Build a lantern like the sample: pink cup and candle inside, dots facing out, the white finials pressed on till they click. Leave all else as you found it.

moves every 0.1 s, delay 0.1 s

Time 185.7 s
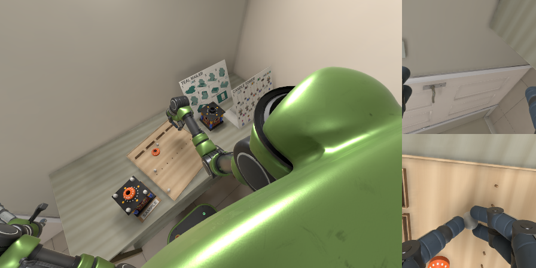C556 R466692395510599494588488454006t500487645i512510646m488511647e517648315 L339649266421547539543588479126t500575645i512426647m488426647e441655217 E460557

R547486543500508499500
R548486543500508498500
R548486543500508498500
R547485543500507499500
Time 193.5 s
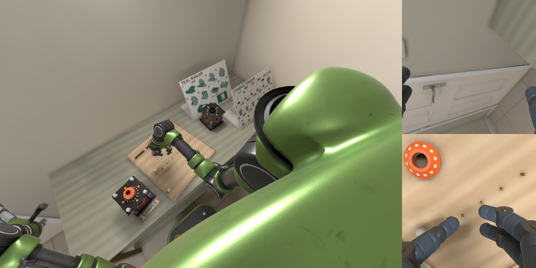C556 R444700349509599505591490540022t500480645i512519647m488519646e519653297 L339649266421547538543588479126t500575645i512426647m488426647e441655217 E460557

R467517457499486501500
R476516467499490501500
R484514479499494501500
R493509489500497501500
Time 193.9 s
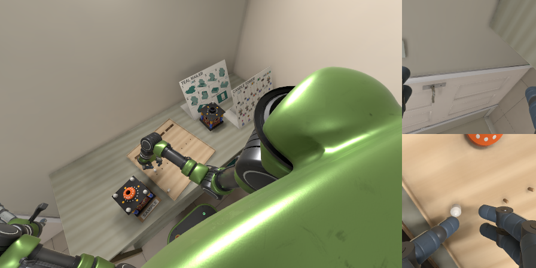C556 R431706334508600505583490555022t500480645i512519647m488519646e515653295 L339649266421547538543588479126t500575645i512426647m488426647e441655217 E460557

hold
hold
hold
R500509501499500500500
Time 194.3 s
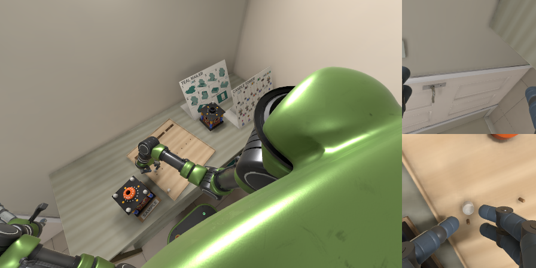C556 R429709331507600506582491557022t500480645i512519647m488519646e515653295 L339649266421547539543588479126t500575645i512426647m488426647e441655217 E460557

R500518502
R500523502
R501520501
R501512500
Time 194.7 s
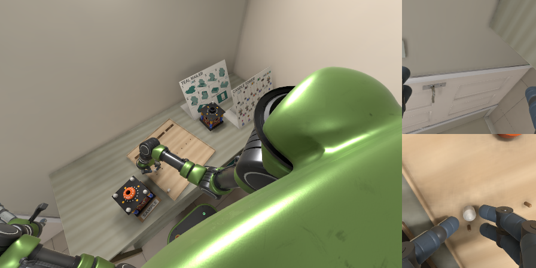C556 R429714331508600505582491557022t500480645i512519647m488519646e514652295 L339649266421547539543588479126t500575645i512426647m488426647e441655217 E460557

R501505499
hold
hold
hold
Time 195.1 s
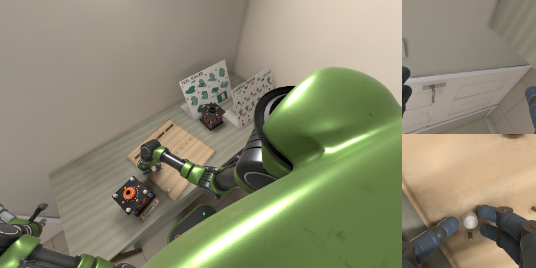C556 R429717331507600505582491557022t500480645i512519647m488519646e514652296 L339649266421547539543588479126t500575645i512426647m488426647e441655217 E460557

R501500500t500504500i500495500m500496500
Rt500505500i500494500
R501501500t500505500i500494500m500496500
Rt500505500i500494499m500496500
Rt500505500i500494499m500496500
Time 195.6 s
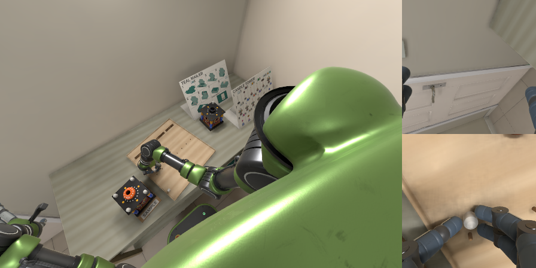C556 R429717331507600505582491557015t500484645i512515647m488516646e514652296 L339649266421547539543588479126t500575645i512426647m488426647e441655217 E460557

R501497499t500505500i500494500m500496500
R501489500t500501500i500499500m500499500
R503481501t500504498i500498499m500497499
R510475508500502500500t500507496i500495497m500495497
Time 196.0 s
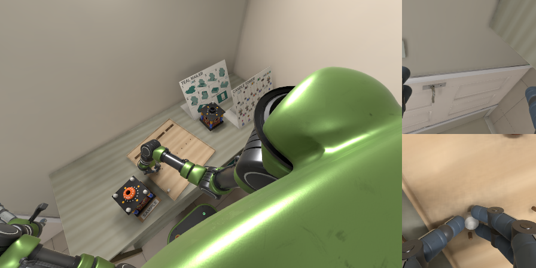C556 R429717331507600505582491557008t500487646i512511647m488514647e514652295 L339649266421547539543588479126t500575645i512426647m488426647e441655217 E460557

R520473516500503500500t500509496i500494497m500494497
R532474527500505500500
R541476535500507499500i500494498m500493498
R547479540501508499500
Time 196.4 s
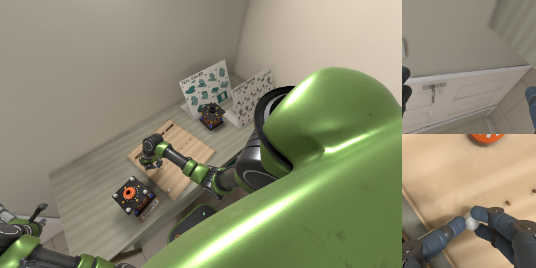C556 R435708336507600504584492554006t500488645i512510646m488513646e517653295 L339649266421547539543588479126t500575645i512426647m488426647e441655217 E460557

R549482542501509499500
R549483543501509499500
R549484543501509498500
R549485543501509498500
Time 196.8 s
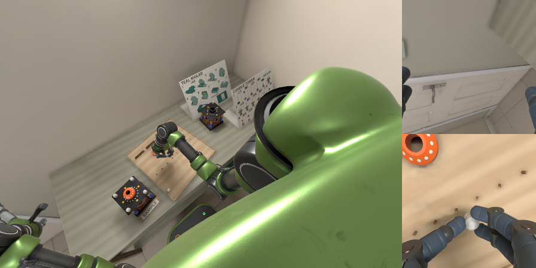C556 R449702349508600504588491546006t500489645i512510646m488513646e523654296 L339649266421547539543588479126t500575645i512426647m488426647e441655217 E460557

R549485543501509498500
R549485543501509499500
R549485543501510499500
R549485542500510498500
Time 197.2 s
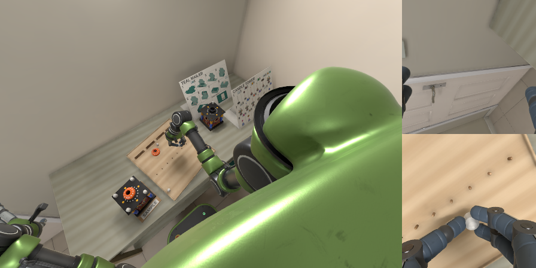C556 R468696366510599504593490535006t500489645i512510646m488513646e525654299 L339649266421547539543588479126t500575645i512426647m488426647e441655217 E460557

R549485542500510498500
R549485542501509498500
R549485542501509499500
R549485542501509499500
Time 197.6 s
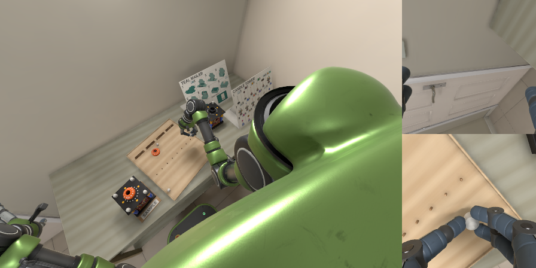C556 R485691382511599502597488523006t500489645i512510646m488513646e526652306 L339649266421547539543588479126t500575645i512426647m488426647e441655217 E460557

R549485543501510498500
R549485543500510498500
R548485542500509498500
R548485542500509499500
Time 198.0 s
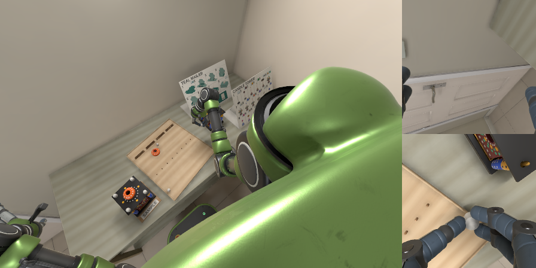C556 R503686397513599501598487512006t500489645i512510646m488513646e529649316 L339649266421547539543588479126t500575645i512426647m488426647e441655217 E460557

R549485542501509499500
R549486542501509499500
R549488542501508498500
R546493540501508498500
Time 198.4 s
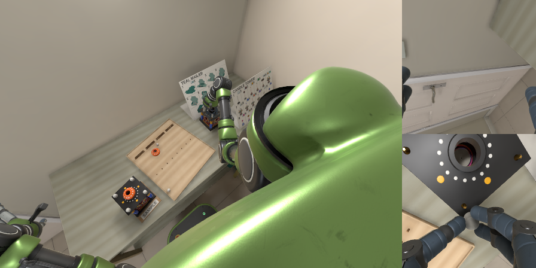C556 R520681412514599500599486501006t500489645i512510646m488513646e533644328 L339649266421547539543588479126t500575645i512426647m488426647e441655217 E460557

R542499536501507499500
R530506526500505499500
R519509515
R509508506
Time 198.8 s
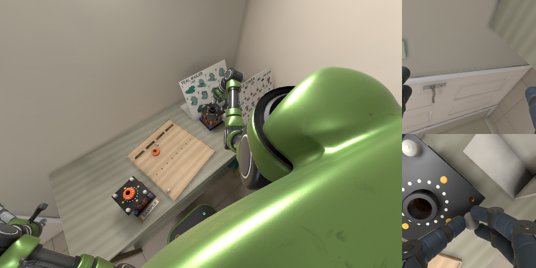C556 R535680425515599499599485492006t500489645i512510646m488513646e538636339 L339649266421547539543588479126t500575645i512426647m488426647e440655217 E460557

R503503501501501500500
R500500499
hold
hold
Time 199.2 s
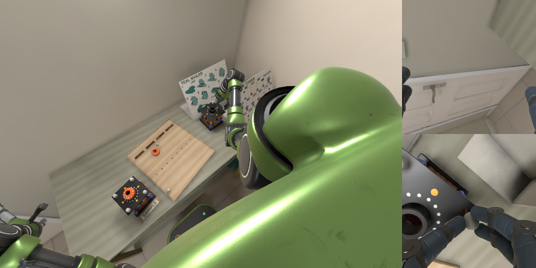C556 R537682427515599498598484491006t500489645i512510646m488513646e539635341 L339649266421547538543588479126t500575645i512426647m488426647e441655217 E460557

hold
hold
R499499498
hold
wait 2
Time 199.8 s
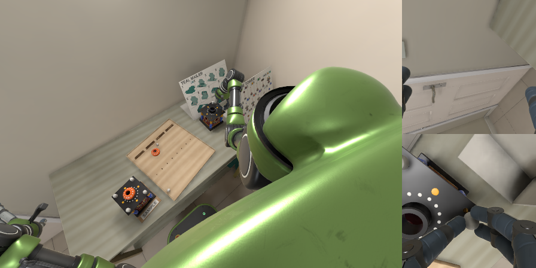C556 R537682427515599499598484491006t500489645i512510646m488513646e539636340 L339649266421547538543588479126t500575645i512426647m488426647e440655217 E460557

R499502499500500502500t500509497i500491497m500491497
R499504500501500504500t500516493i500486494m500486494
R499506500t500520490i500483492m500483493
R500505499i500485492m500483492
R500506498m500482492
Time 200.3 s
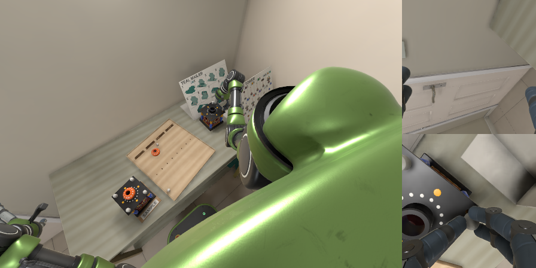C556 R536683427513599499599487491004t500489645i512508646m488512646e540636340 L339649266421547538543588479126t500575645i512426647m488426647e441655217 E460557

R500506498i500486493
R500507499
R500507499
R500509499
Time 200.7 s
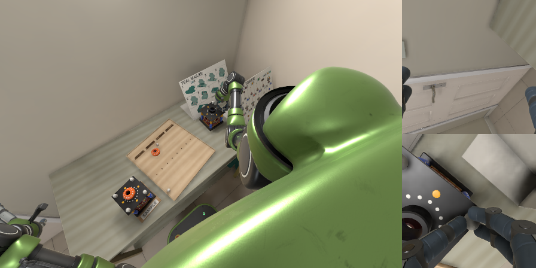C556 R536686427512599499599488491003t500490645i512508645m488512646e540636340 L339649266421547538543588479126t500575645i512426647m488426647e440655217 E460557

R500512499
R500514498
R500517498
R500517498t500520490m500483493
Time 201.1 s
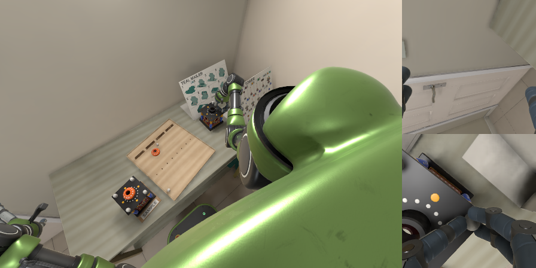C556 R536689428512599500599488491003t500490644i512507645m488512646e540636341 L339649266421547539543588479126t500575645i512426647m488426647e441655217 E460557

R500517498
hold
hold
R501505498
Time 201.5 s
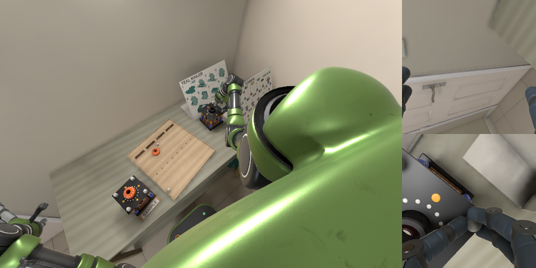C555 R536689429513599501599488490002t500492643i512507644m488514646e540636342 L339649267421547539543588480126t500575645i512426647m488426647e441655219 E460557

R501496498
R501495498
R501495498
hold
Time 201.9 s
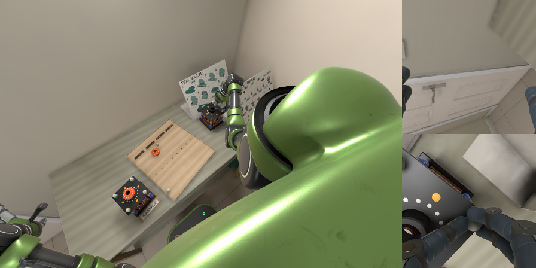C556 R536689427512599499599488491002t500491644i512507645m488514646e539636340 L339649266421547538543588479126t500575645i512426647m488426647e440655217 E460557

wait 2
Rt500515493i500490496m500487495
R500497499t500505498i500497499m500495499
R500498498t500499500i500501500m500501500
Rt500498500i500502500m500502500
Rt500497499i500503499m500503499
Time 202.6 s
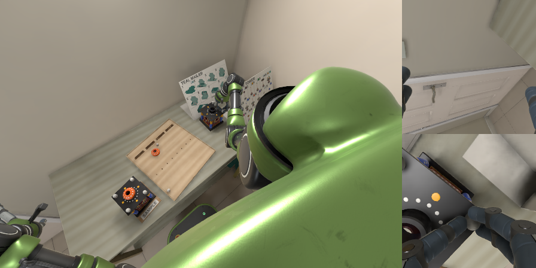C556 R536688427512599499599488491005t500489645i512508646m488515647e540636340 L339649266421547538543588479126t500575645i512426647m488426647e441655217 E460557

R500497498t500497499i500505499m500504499
R500489498t500493501i500510501m500506500
R498480497500499500500t500494501i500512501m500504500
R488473493500498500500t500495501i500508501m500501500
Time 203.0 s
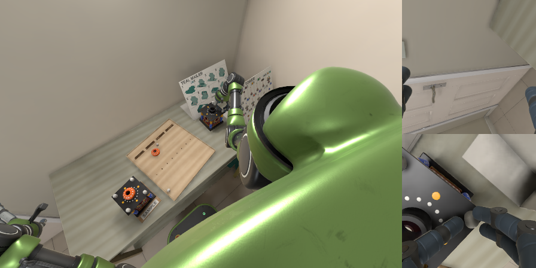C556 R536686427512599499599488491016t500484645i512515645m488520646e540636340 L339649266421547538543588479126t500575645i512426647m488426647e441655217 E460557

R476473487500496500500i500503501m500499500
R460482480500494500500
R448492475499492501500
R442503472499491501500i500499500m500499500
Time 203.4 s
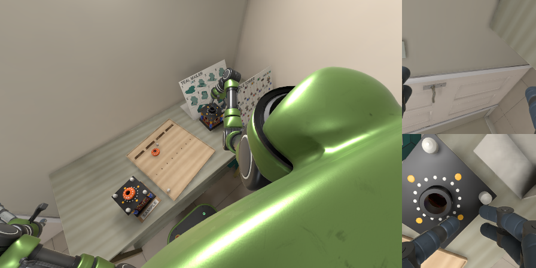C556 R527679423512599500599488496022t500480645i512520647m488520646e537638338 L339649266421547538543588479126t500575645i512426647m488426647e440655217 E460557

R440508471500491501500
R441513471500491501500
R441515471500491501500
R442516471500491501500
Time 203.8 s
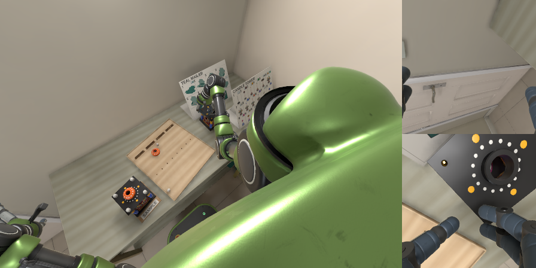C556 R506682413511599501599489507022t500480645i512519647m488519646e529642331 L339649266421547538543588479126t500575645i512426647m488426647e441655217 E460557

R441516472500490501500
R441517472500490501500
R441516472500490501500
R442517471500490501500
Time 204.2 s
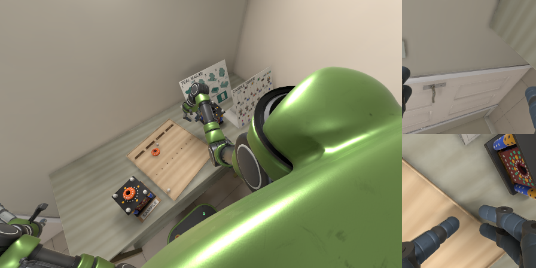C556 R485688404511599503598489519022t500480645i512519647m488519646e523645325 L339649266421547538543588479126t500575645i512426647m488426647e441655217 E460557

R442516471500490501500
R442517472499490501500
R442516472499491501500
R442516472500491501500
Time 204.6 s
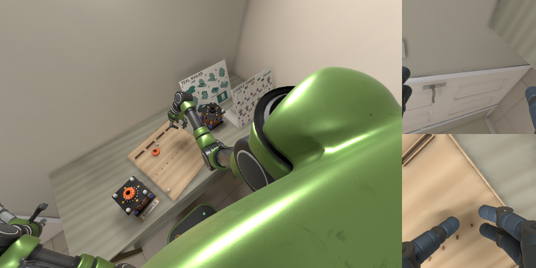C556 R464694394510599503595490531022t500480645i512519647m488519646e516645321 L339649266421547538543588479126t500575645i512426647m488426647e441655217 E460557

R442517472500491501500
R442517472500491501500
R443518473500491501500
R447519474500492501500
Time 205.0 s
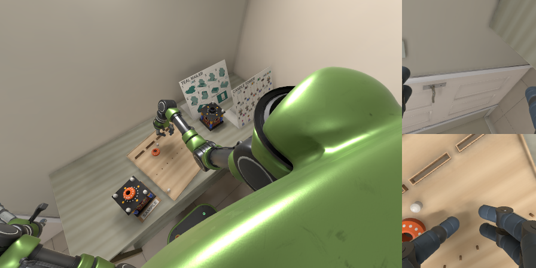C556 R445699386509599504591490540022t500480645i512519647m488519646e508643321 L339649266421547538543588479126t500575645i512426647m488426647e441655217 E460557

R453519477500493502500
R465517483500495501500
R478515488500496501500
R489509494
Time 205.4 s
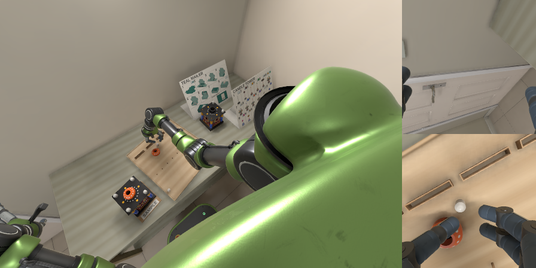C556 R427707377508600505587490548022t500480645i512519647m488519646e499639321 L339649266421547538543588479126t500575645i512426647m488426647e441655217 E460557

hold
hold
hold
hold
hold
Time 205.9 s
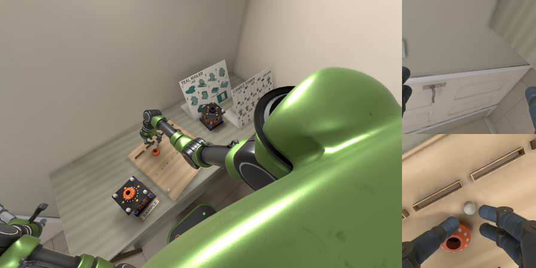C556 R425709376508600505586491549022t500480645i512519647m488519646e497638322 L339649266421547539543588479126t500575645i512426647m488426647e441655217 E460557

R501499500
R502499500
hold
hold
R501499500
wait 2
R501509500
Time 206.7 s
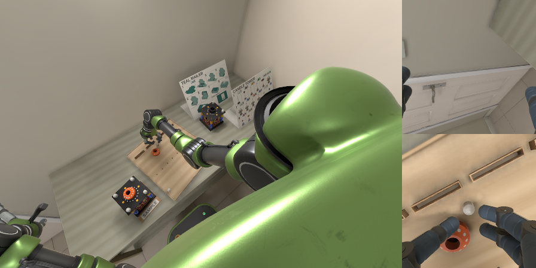C556 R425709376508600505586491549022t500480645i512519647m488519646e497638322 L339649266421547539543588479126t500575645i512426647m488426647e441655217 E460557

R501518501
R501523501
R501519500
R501512499
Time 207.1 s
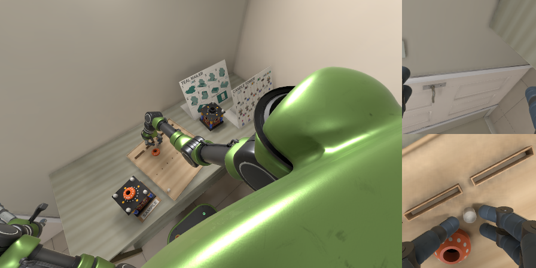C556 R425715377508600504586491549022t500480645i512519647m488519646e496637323 L339649266421547539543588479126t500575645i512426647m488426647e441655217 E460557

R501505499
hold
hold
hold
Rt500504500i500495500m500496500
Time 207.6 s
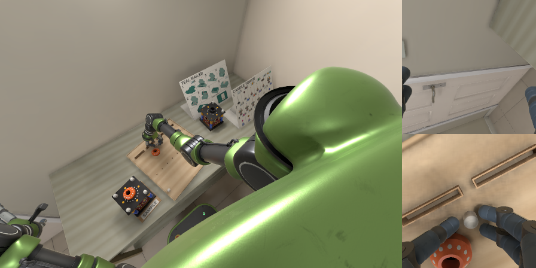C556 R425717377508600505586491549022t500480645i512519647m488519646e495636324 L339649266421547539543588479126t500575645i512426647m488426647e441655217 E460557

R501500500
Rt500504500i500495500m500496500
R501501500t500504500i500495500m500496500
R501500499t500504500i500495500m500496500
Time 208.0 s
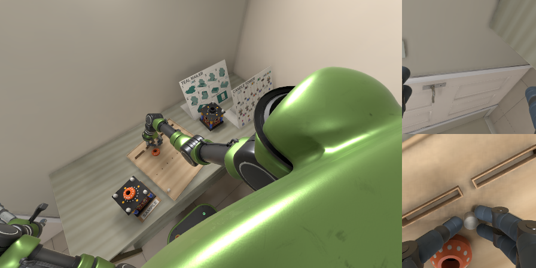C556 R425718377508600505586491549013t500484645i512514647m488515646e495636324 L339649266421547539543588479126t500575645i512426647m488426647e441655217 E460557

R501498499t500504500i500495500m500496500
R501490499t500499500i500495500m500501500
R503482500500498501500t500501499i500499499m500499499
R509475505500491501500t500505498i500497498m500496498
